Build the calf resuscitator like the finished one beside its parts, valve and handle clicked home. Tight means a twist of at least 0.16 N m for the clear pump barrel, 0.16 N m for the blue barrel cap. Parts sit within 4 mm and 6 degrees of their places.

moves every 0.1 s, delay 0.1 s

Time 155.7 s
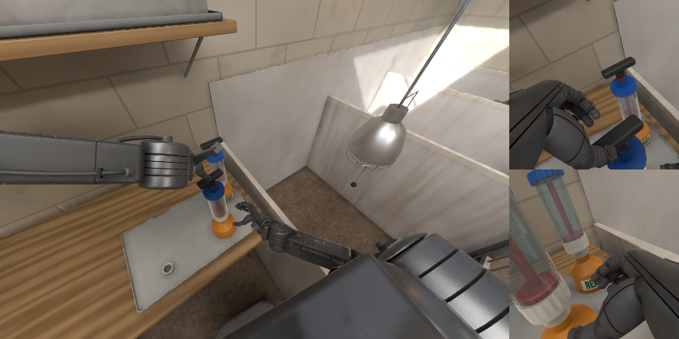C547 R486652330415552510510497599060t513503604i518576605m503576605r490576602l477576591e590614274 L462586322525594524560504420046t514489604i517430606m504432605r489433602l477433593e401518259

R547463499496500482500 L481493461t499505500i500497500
R538470499497500485500 L488497476l500497499
R529478500498500489500
R517487500499500493500 L499500495
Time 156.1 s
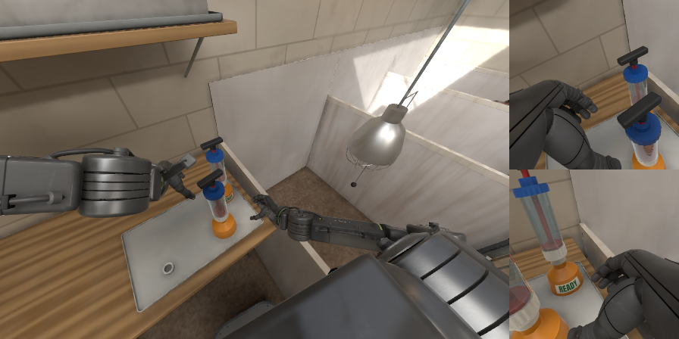C547 R500642330425566508510499599060t513503604i518576605m503576605r490576602l477578591e601600282 L457584311528594521560501420060t513497604i517424606m504424605r489424602l477424591e396516251

L500500498499500500500
R503497499
hold
hold
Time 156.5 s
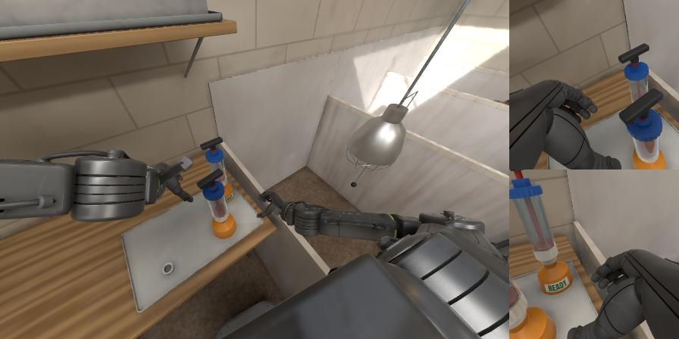C547 R504639330430571508510500599060t513503604i518576605m503576605r490576602l477577591e604594284 L457584310528594520560500420060t513497604i517424606m504424605r489424602l477423591e395516250

hold
hold
hold
hold
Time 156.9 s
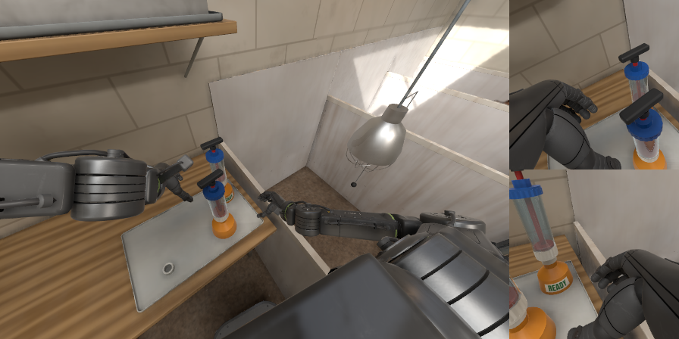C547 R505639330430571508510500599060t513503604i518576605m503576605r490576602l477577591e604594284 L457584310528594520560500420060t513497604i517424606m504424605r489424602l477423591e395516250

hold
hold
hold
hold
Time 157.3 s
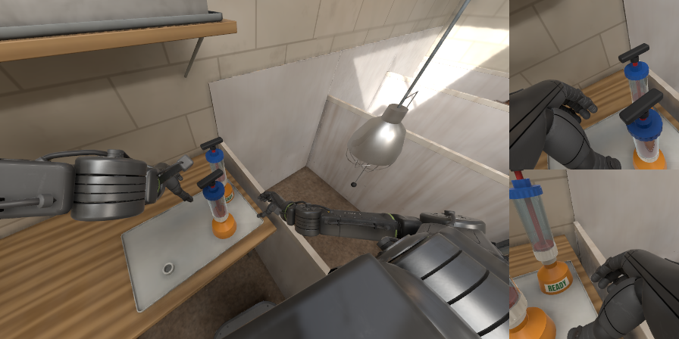C547 R505639330430571508510500599060t513503604i518576605m503576605r490576602l477577591e604594284 L457584310528594520560500420060t513497604i517424606m504424605r489424602l477423591e395516250

done
